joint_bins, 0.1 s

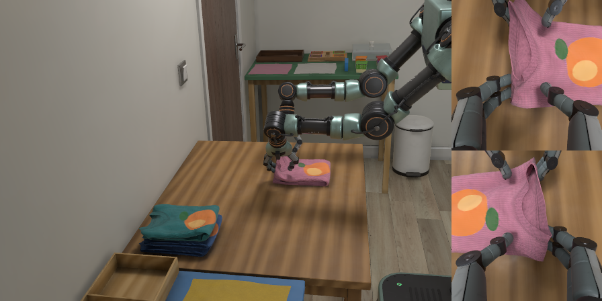R joints 36 -7 54 24 -89 4, 600 -59 61, 0 49 -87, 100 0 0, 40, tips 0 -29 146, 12 28 146, -12 28 147. L joints 37 -7 53 24 -89 4, 600 60 59, -1 -49 -87, -100 0 1, 40, tips 0 29 145, 12 -28 146, -12 -28 146. Torso joints 783. Base. Camera 385 1736 861, 22 -89 -39, -97 -21 -7

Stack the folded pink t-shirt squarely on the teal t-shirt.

126 128 131 128 130 126 81 128 128 128 128 128 128 128 128 128 126 128 131 128 131 126 81 128 128 128 128 128 128 128 128 128 128 128 128 128
